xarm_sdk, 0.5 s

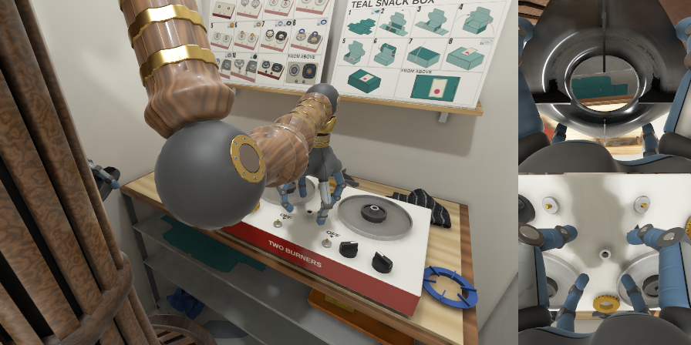R 241 -539 943, 0 0 -100, 95 31 0, 109, tips 0 -69 179, 60 0 179, 0 59 179, -57 0 179. L 218 165 945, 14 -10 -98, -17 98 -12, 195, tips 0 126 167, 127 0 167, 0 -127 168, -127 0 167. Base. Camera -374 -473 1362, 88 11 -47, 12 -99 -1
right.set_servo_cartesian([240.8, -538.8, 942.6, 179.9, -0.1, 108.1])
right.set_gripper_position(475)
right.move_thumb(0.0, -69.4, 178.7)
right.move_index(59.7, 0.0, 179.1)
right.move_middle(-0.2, 59.5, 179.1)
right.move_ring(-56.8, 0.3, 178.9)
left.set_servo_cartesian([218.4, 164.8, 944.8, -172.8, 7.0, -169.3])
left.set_gripper_position(850)
left.move_thumb(0.0, 126.4, 167.2)
left.move_index(126.6, 0.3, 167.4)
left.move_middle(0.2, -126.8, 167.5)
left.move_ring(-126.8, 0.2, 167.5)
base.move(0.0, 0.0, 0.0)

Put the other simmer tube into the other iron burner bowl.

right.set_servo_cartesian([241.1, -538.5, 942.1, 179.9, -0.1, 108.1])
right.set_gripper_position(277)
right.move_thumb(0.0, -45.6, 178.8)
right.move_index(35.1, 0.0, 179.2)
right.move_middle(-0.2, 34.9, 179.2)
right.move_ring(-33.9, 0.3, 179.0)
left.set_servo_cartesian([218.3, 164.9, 945.7, -172.8, 7.0, -169.3])
left.move_thumb(-6.0, 85.4, 178.2)
left.move_index(60.1, -0.6, 180.4)
left.move_middle(1.1, -61.9, 180.5)
left.move_ring(-63.8, -0.6, 179.4)
base.move(-0.1, -0.1, 0.0)
